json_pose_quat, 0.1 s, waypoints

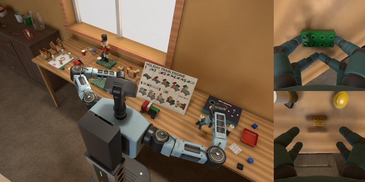R 443 -433 81, 0 0 -100, -1 -100 0, 78, tips 19 -47 131, 19 47 131, -19 47 131, -19 -47 131. L 396 260 22, 0 1 -100, -75 -66 0, 56, tips 18 33 130, 19 -39 131, -19 -6 123, -19 4 123. Base. Camera -400 -377 1163, 59 36 -73, 55 -84 3
{"right": {"position": [0.443, -0.433, 0.081], "rotation": [0.001, 1.000, -0.003, 0.000], "gripper": 0.078, "thumb": [0.019, -0.047, 0.131], "index": [0.019, 0.047, 0.131], "middle": [-0.019, 0.047, 0.131], "ring": [-0.019, -0.047, 0.131]}, "left": {"position": [0.396, 0.260, 0.022], "rotation": [0.003, -0.911, 0.413, 0.002], "gripper": 0.056, "thumb": [0.018, 0.033, 0.130], "index": [0.019, -0.039, 0.131], "middle": [-0.019, -0.006, 0.123], "ring": [-0.019, 0.004, 0.123]}, "base": [0.000, 0.000, 0.000]}

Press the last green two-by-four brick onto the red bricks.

{"right": {"position": [0.443, -0.434, 0.082], "rotation": [-0.001, 1.000, -0.004, -0.002], "gripper": 0.079, "thumb": [0.019, -0.048, 0.131], "index": [0.019, 0.048, 0.131], "ring": [-0.019, -0.045, 0.131]}, "left": {"position": [0.396, 0.260, 0.042], "gripper": 0.043, "thumb": [0.018, -0.004, 0.116], "index": [0.019, 0.017, 0.104], "middle": [-0.019, 0.016, 0.110], "ring": [-0.019, -0.016, 0.110]}, "base": [0.000, -0.001, 0.000]}
